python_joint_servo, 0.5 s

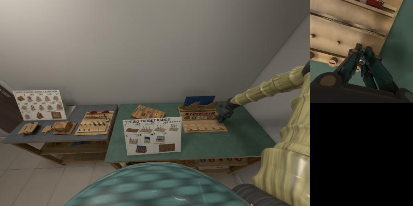R joints 120 47 -4 89 -40 -28 -4, 645 -656 867, 0 0 -100, -5 -100 0, 10. Torso joints 814. Base. Camera 131 -8 1665, 70 -5 -71, -8 -100 0
arm.servo_j([2.095, 0.814, -0.063, 1.550, -0.707, -0.494, -0.073])
arm.gripper.move(0.010)
torso.move(0.814)
base.move(0.000, 0.000, 0.000)

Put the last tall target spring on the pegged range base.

arm.servo_j([2.165, 0.803, -0.098, 1.583, -0.701, -0.515, -0.066])
arm.gripper.move(0.000)
